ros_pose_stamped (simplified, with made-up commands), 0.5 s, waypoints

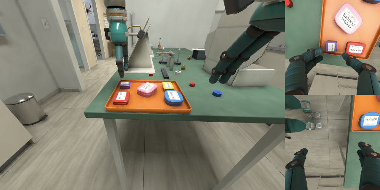R 337 -169 116, 0 0 -100, 100 -1 0, 126, tips 0 -75 145, 12 74 147, -12 74 147. L 577 74 79, 0 0 -100, -100 -7 0, 49, tips 0 34 145, 12 -33 146, -12 -33 146. Base. Head 0 32. Camera 198 0 201, 85 0 -52, 0 -100 0
right_pose: {position: {x: 0.3372, y: -0.1690, z: 0.1162}, orientation: {x: -0.712, y: -0.702, z: -0.001, w: 0.002}}
right_gripper: {position: 0.1261}
right_thumb: {thumb_x: 0.0000, thumb_y: -0.0748, thumb_z: 0.1453}
right_index: {index_x: 0.0115, index_y: 0.0736, index_z: 0.1466}
right_middle: {middle_x: -0.0115, middle_y: 0.0741, middle_z: 0.1467}
left_pose: {position: {x: 0.5774, y: 0.0743, z: 0.0787}, orientation: {x: 0.732, y: -0.681, z: 0.001, w: 0.001}}
left_gripper: {position: 0.0493}
left_thumb: {thumb_x: 0.0000, thumb_y: 0.0339, thumb_z: 0.1454}
left_index: {index_x: 0.0115, index_y: -0.0325, index_z: 0.1465}
left_middle: {middle_x: -0.0115, middle_y: -0.0326, middle_z: 0.1464}
base: {forward: 0.0000, left: 0.0000, turn_left: 0.000}
head: {pan: -0.002, tilt: 0.550}

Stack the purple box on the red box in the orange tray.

right_pose: {position: {x: 0.3374, y: -0.1692, z: 0.1160}, orientation: {x: -0.712, y: -0.702, z: -0.001, w: 0.002}}
right_index: {index_x: 0.0115, index_y: 0.0740, index_z: 0.1464}
right_middle: {middle_x: -0.0115, middle_y: 0.0742, middle_z: 0.1471}
left_pose: {position: {x: 0.5776, y: 0.0707, z: 0.0140}, orientation: {x: 0.735, y: -0.678, z: -0.001, w: 0.001}}
left_gripper: {position: 0.0497}
left_thumb: {thumb_x: 0.0000, thumb_y: 0.0339, thumb_z: 0.1455}
left_index: {index_x: 0.0115, index_y: -0.0329, index_z: 0.1465}
left_middle: {middle_x: -0.0115, middle_y: -0.0330, middle_z: 0.1464}
head: {pan: 0.000, tilt: 0.550}
